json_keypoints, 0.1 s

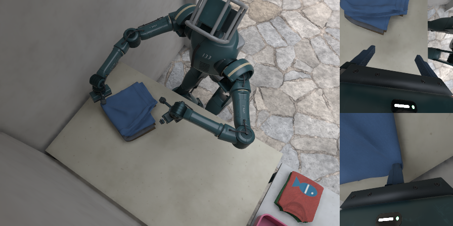R 665 -168 78, 15 6 -99, 99 5 15, 0. L 405 166 208, 3 -33 -95, -100 -6 -1, 110. Base. Camera 650 626 1498, -18 -34 -92, -84 54 -4
{"right": {"points": [646.4, -175.8, 196.7, 654.7, -168.6, 76.8, 674.4, -167.6, 79.9]}, "left": {"points": [401.8, 204.8, 321.8, 340.4, 162.1, 207.7, 470.1, 169.6, 209.0]}, "base": [0.0, 0.0, 0.000]}

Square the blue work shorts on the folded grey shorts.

{"right": {"points": [646.9, -174.9, 192.7, 655.2, -167.7, 72.8, 674.9, -166.7, 75.9]}, "base": [0.0, -0.1, 0.000]}
